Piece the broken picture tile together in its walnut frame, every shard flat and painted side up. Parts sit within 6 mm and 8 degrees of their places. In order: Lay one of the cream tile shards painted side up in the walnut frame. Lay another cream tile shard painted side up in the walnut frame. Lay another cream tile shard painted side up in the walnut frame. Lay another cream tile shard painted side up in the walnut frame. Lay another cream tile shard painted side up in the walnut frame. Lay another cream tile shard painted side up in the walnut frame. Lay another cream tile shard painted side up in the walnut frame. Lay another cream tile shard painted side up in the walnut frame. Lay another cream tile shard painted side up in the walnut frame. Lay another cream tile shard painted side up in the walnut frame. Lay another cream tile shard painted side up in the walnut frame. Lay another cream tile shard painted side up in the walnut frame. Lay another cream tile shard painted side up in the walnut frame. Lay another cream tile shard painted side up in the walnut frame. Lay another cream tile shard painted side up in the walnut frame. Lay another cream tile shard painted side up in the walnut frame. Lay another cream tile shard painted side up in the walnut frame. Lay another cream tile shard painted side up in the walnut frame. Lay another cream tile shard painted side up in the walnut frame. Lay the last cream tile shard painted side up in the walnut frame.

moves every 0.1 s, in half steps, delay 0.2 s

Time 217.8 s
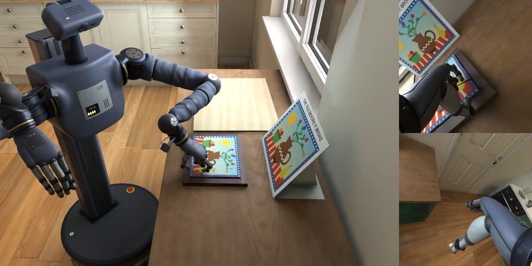C538 R408644394500600500576500435096t515488623i521606624m504606625r487607622l472604602e321635395 L495714471499600498402499522029t516484607i516424608m507455562r490458556l478459551e510666548

L527466554500518500500t499507510i499488514m500499507r500503504l500501504e508464582
L539470574500526500500t499514516i499484517m500500506r500501505e500458618
L548462596500534500500t500524513i500480512m500500505r500501505l500500502e483454655
L556450611503540500500t498521506i500486503m500501504e460448681
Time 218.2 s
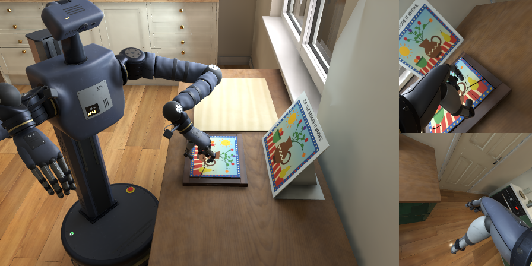C538 R408644394500600500576500435096t515488623i521606624m504606625r487607622l472604602e321635395 L499706479499600499405500532038t516488613i515415618m507455569r490460561l478460555e511660557

L560436617501540499500t500514500i500490499e434440680
L556430611500540500500i500495499r500500502l501500502
L548434596500534500500
L540446578500528500500t500501500i500499500
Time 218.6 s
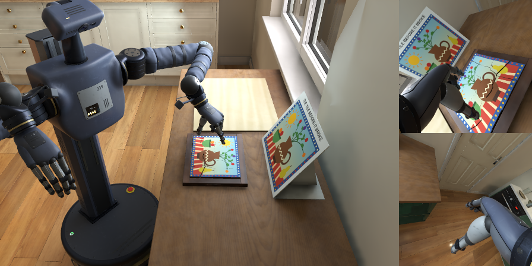C538 R408644394500600500576500435096t515488623i521606624m504606625r487607622l472604602e321635395 L511695502500600500418500557069t515511623i515396624m507456574r490460565l478460557e503649593

L529462555500520500500l500500501
L521476534501512499500l500501501
L511488518503506500500
hold
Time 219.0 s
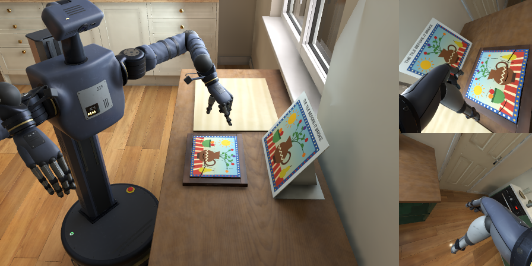C538 R408643394500600500576500435096t515488623i521606624m504606625r487607622l472604602e321635395 L519684517500600499430500571072t515513623i515394624m507456574r490460566l479460559e488643614

L500500500500500500500
hold
hold
hold
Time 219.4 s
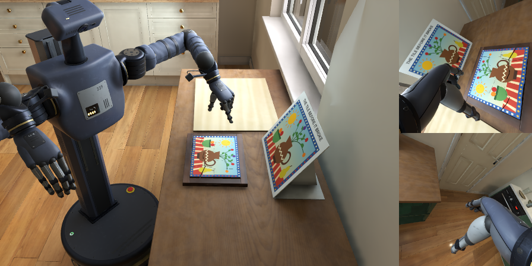C538 R408644394500600500576500435096t515488623i521606624m504606625r487607622l472604602e321635395 L519683519500600500431500573072t515512623i515394624m507456574r490460566l479461559e486643615

hold
hold
hold
hold
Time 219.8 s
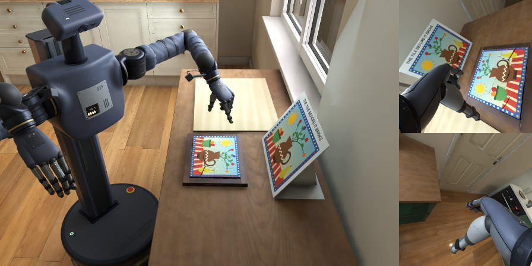C538 R408644394500600500576500435096t515488623i521606624m504606625r487607622l472604602e321635395 L519683519500600500431500573072t515512623i515394624m507456574r490460566l479461559e486643615

hold
hold
hold
hold
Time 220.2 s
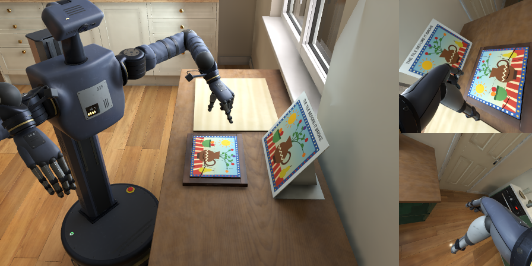C538 R408644394500600500576500435096t515488623i521606624m504606625r487607622l472604602e321635395 L519683519500600500431500573072t515512623i515394624m507456574r490460566l479461559e486643615

done
